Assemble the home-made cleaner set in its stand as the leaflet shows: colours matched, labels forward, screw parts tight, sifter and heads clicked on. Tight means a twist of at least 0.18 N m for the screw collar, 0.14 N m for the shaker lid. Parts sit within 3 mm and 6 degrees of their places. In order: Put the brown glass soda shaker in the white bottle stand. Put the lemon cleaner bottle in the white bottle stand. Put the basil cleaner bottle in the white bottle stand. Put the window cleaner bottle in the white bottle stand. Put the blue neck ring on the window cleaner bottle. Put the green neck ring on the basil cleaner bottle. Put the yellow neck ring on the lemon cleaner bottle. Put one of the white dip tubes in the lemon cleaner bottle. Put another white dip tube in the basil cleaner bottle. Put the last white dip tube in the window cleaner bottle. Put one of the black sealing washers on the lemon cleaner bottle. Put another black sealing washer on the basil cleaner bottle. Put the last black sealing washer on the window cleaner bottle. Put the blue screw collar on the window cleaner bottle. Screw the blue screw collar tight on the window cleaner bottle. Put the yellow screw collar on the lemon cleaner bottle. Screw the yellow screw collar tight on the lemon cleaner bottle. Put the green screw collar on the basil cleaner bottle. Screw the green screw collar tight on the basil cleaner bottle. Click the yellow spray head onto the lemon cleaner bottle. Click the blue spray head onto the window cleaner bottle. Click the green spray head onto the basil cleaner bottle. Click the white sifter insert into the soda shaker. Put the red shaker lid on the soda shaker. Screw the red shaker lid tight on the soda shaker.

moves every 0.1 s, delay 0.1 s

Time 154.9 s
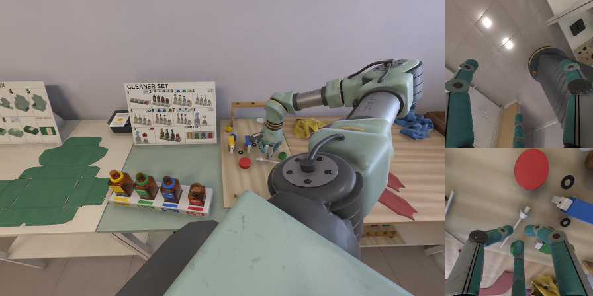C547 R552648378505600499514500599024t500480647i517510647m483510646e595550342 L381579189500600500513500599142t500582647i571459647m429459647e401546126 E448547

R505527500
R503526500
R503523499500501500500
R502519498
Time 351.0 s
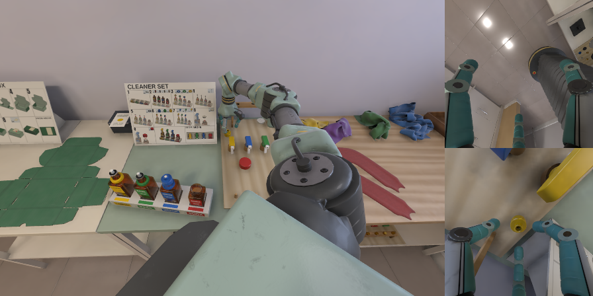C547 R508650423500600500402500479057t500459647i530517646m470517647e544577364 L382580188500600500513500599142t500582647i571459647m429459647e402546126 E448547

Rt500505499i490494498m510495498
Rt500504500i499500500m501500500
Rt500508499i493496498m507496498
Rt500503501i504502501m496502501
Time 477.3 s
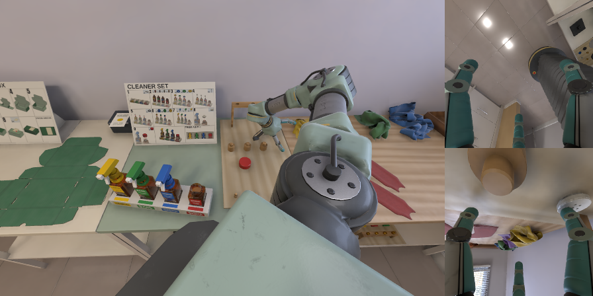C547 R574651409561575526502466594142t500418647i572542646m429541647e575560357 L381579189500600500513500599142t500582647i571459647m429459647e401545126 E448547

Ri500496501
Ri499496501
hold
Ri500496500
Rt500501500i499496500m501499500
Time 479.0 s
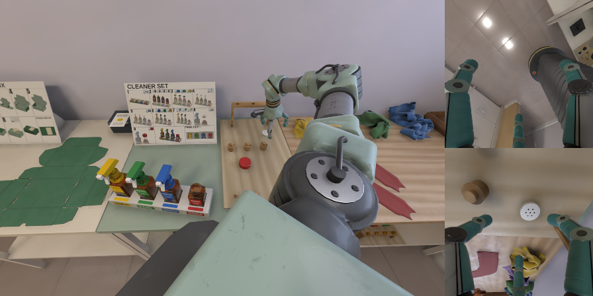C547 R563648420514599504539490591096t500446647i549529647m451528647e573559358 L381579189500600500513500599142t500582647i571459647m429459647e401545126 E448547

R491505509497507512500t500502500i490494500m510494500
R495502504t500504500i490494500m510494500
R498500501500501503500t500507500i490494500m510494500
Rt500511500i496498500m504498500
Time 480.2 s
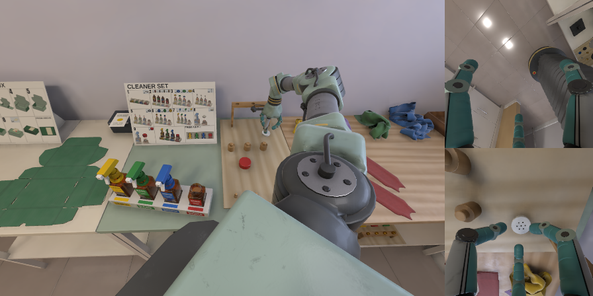C547 R560651423500600500547500588047t500467646i526515645m474515645e568562360 L381579188500600500513500599142t500582647i571459647m429459647e401545126 E448547

R501520503500491500500
R500527502
R501525501500495500500
R500517500
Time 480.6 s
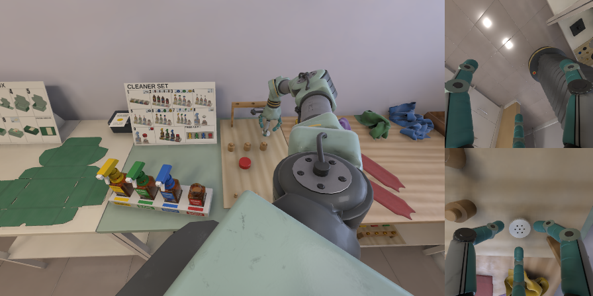C547 R560657424500600500540500592058t500463646i532518646m468518646e563567362 L381579189500600500513500599142t500582647i571459647m429459647e401545126 E448547

R500508499
hold
hold
hold
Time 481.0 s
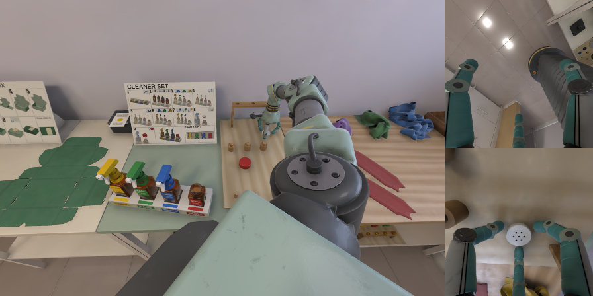C547 R560660425500600500539500592058t500463646i532518646m468519646e561569362 L381579188500600500513500599142t500582647i571459647m429459647e402545126 E448547

Rt500504500i497498500m504498500
hold
Rt500504500
Rt500504500i497498500m504498500
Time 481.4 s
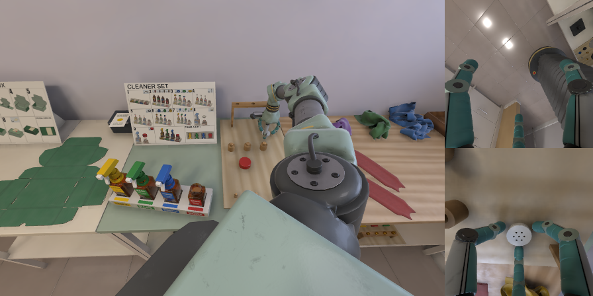C547 R560660425500600500539500592051t500467646i529517646m471517646e561569362 L381579189500600500513500599142t500582647i571459647m429459647e402545126 E448547

Rt500504500i497498500m504498500
Rt500504500i497498500
Rt500504500i497498500m504498500
Rt500504500i497498500m503498500
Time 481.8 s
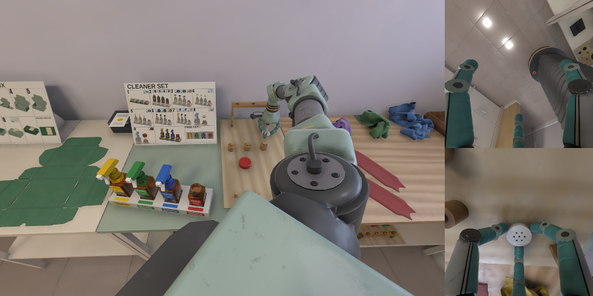C547 R560660425500600500539500592043t500471646i526515646m475515646e561569362 L381579188500600500513500599142t500582647i571459647m429459647e401545126 E448547

Rt500501500i500500501m503498500
Rt500501500i499499500m501499500
Rt500507498i491495497m509495497
Rt500514495i483490493m516491493
Rt500517493i480488490m520488490
hold
Rm518490491
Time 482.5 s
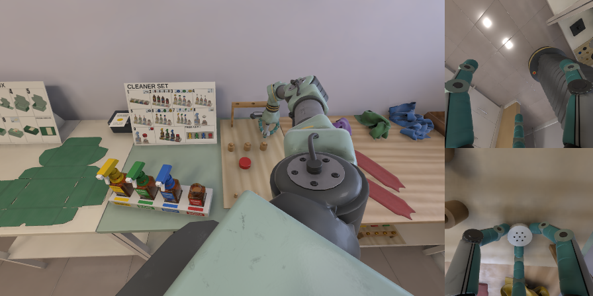C547 R560660425500600500539500592038t500474646i525514646m478513646e561569362 L381579188500600500513500599142t500582647i571459647m429459647e402545126 E448547

R499488497500499500500t500515494
R497474494
R489466484500496500500
R479468471500493500500
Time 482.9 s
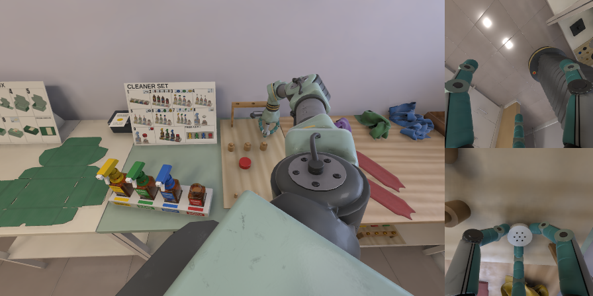C547 R559657424500600500538500592038t500474646i525514646m478513646e566564361 L381579188500600500513500599142t500582647i571459647m429459647e402545126 E448547

R468474459500489500500
R459479450500486500500
R453481445500484500500
R450482441500483501500
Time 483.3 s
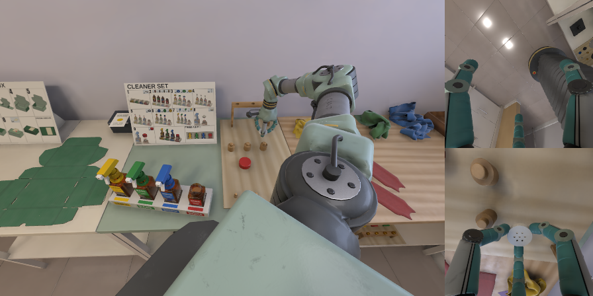C547 R549649412501600500527500596038t500474646i525514646m478513646e579558355 L381579189500600500513500599142t500582647i571459647m429459647e401545126 E448547

R449482439500483501500i481487491m518492492
R449483438500483501500
R449483438500483500500
R450483438500483500500
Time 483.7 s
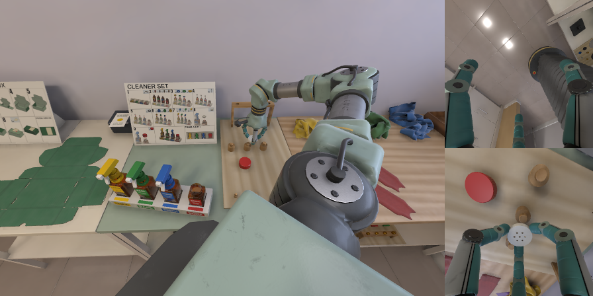C547 R533644393500600501509499600038t500474646i525514646m478513646e584557351 L381579189500600500513500599142t500582647i571459647m429459647e401545126 E448547

R450483438499482500500
R450484438499482500500
R450484439499483500500
R450484439499483500500
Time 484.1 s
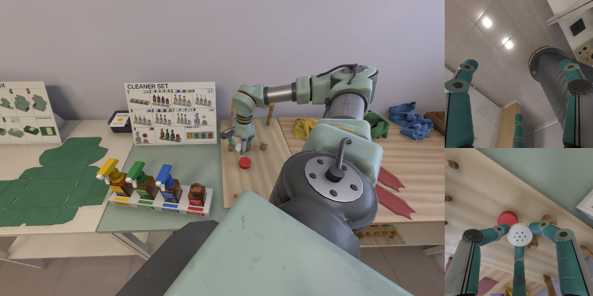C547 R517639373501600501490499599038t500474646i525514646m478514646e580557354 L381579189500600500513500599142t500582647i571459647m429459647e401545126 E448547

R450484439499483501500e460495522 Le500499501
R450484439499483501500
R451484440500483501500i480489491m517490492
R452484440500483500500
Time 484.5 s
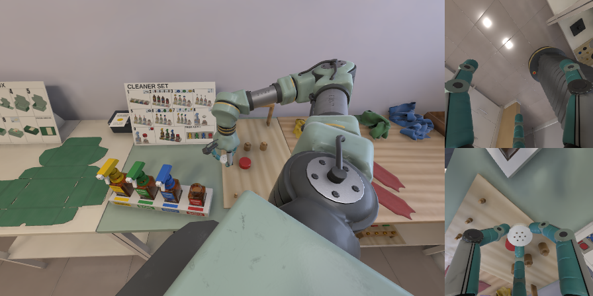C547 R501634354500600500471500596038t500474646i525514646m479514645e566556361 L381579189500600500513500599142t500582647i571459647m429459647e402545126 E448547

R454484443500484500500
R458486448499485500500
R464488454499487500500
R471493462499490500500
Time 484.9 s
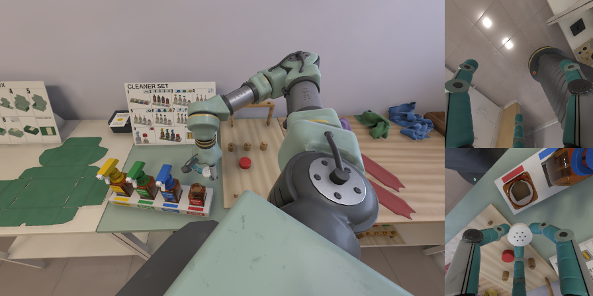C547 R487629336500600501455499589038t500474646i525514646m478513646e545554367 L382579189500600500513500599142t500582647i571459647m429459647e402545126 E448547

R478499470499492500500
R486505482
R494508490500497501500
R498506497500499501500
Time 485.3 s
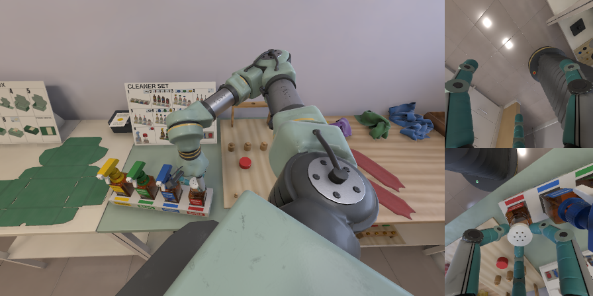C547 R480629327501600500447500585038t500474646i525514646m478513646e534555368 L382579189500600500513500599142t500582647i571459647m429459647e402545126 E448547

R501503499
Ri480487490m517491492
hold
hold
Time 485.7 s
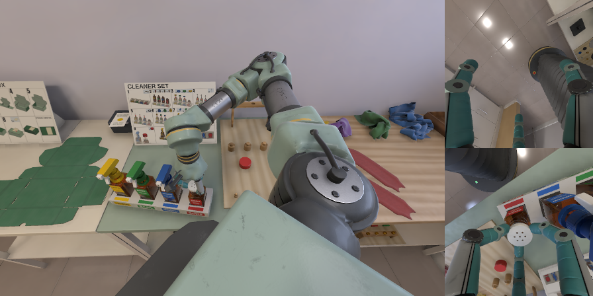C547 R479631327500600500447500585038t500474646i525514646m478513645e534555368 L382579188500600500513500599142t500582647i571459647m429459647e402545126 E448547

hold
hold
R502500501
hold
hold
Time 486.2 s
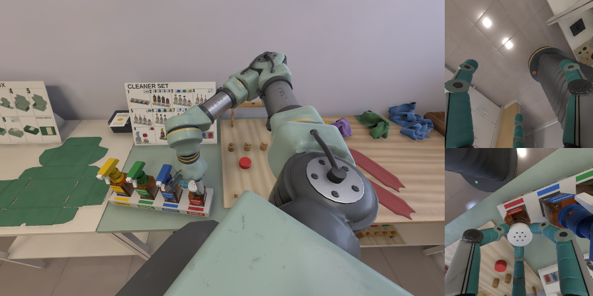C547 R479631327500600500447500585038t500474646i525514646m478513645e534555368 L382579188500600500513500599142t500582647i571459647m429459647e402545126 E448547

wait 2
R502500500
R502502500
R503504500
R503505500
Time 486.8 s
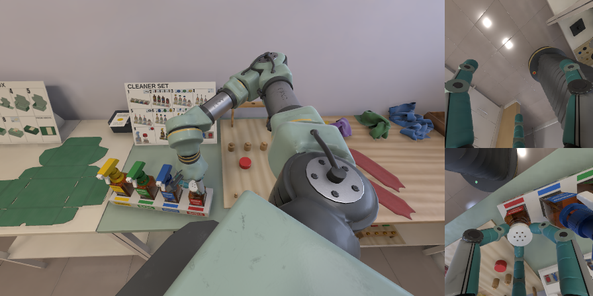C547 R480632327500600500447500585038t500474646i525514646m478513645e534556368 L382579189500600500513500599142t500582647i571459647m429459647e402545126 E448547

R503506500
R502506500
R502507500
R501507500
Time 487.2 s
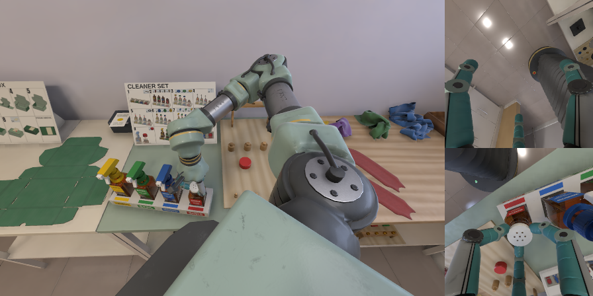C547 R480634327500600500447500585038t500474646i525514646m478513645e535557368 L382579188500600500513500599142t500582647i571459647m429459647e402545126 E448547

R501505500
hold
hold
Rt501514494i482487491m515492493
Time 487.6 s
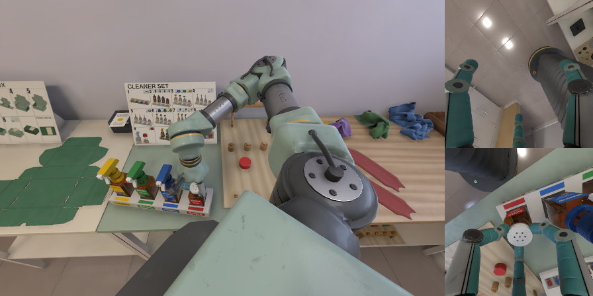C547 R480635327500600500447500585039t500473646i526514646m478514646e534558368 L382579189500600500513500599142t500582647i571459647m429459647e402545126 E448547

Rt500507497i491494496m508496497
Rt500499500i500500501m500500501
Rt500498500i501501500m499501500
Rt500497500i502501500m498501500
Rt500497500i503502500m497502500
Rt500494500i505503500m494503500
Rm494503500
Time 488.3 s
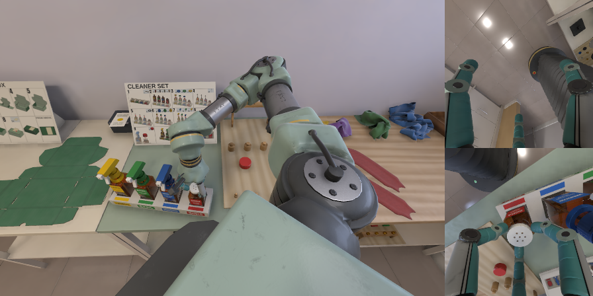C547 R480635327500600500447500585047t500469646i529517646m474516646e534558368 L382579189500600500513500599142t500582647i571459647m429459647e402545126 E448547

Rt500496500i502501500
hold
hold
R503491501
R506477504500501500500t500498500i501501500m498501500
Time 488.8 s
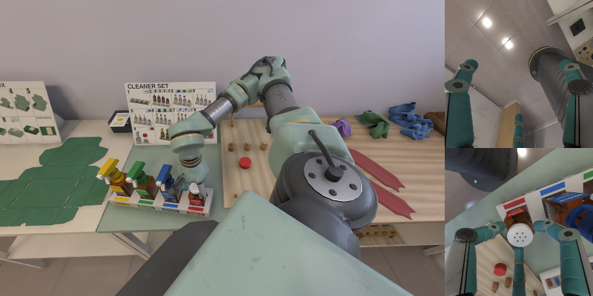C547 R480635327500600500447500585055t500465646i531518646m470518646e534558368 L382579189500600500513500599142t500582647i571459647m429459647e402545126 E448547

R517472515500504500500
R533478531500509500500
R547492544500512500500t500498500i501501500m498501500
R556504552500514500500i501501500
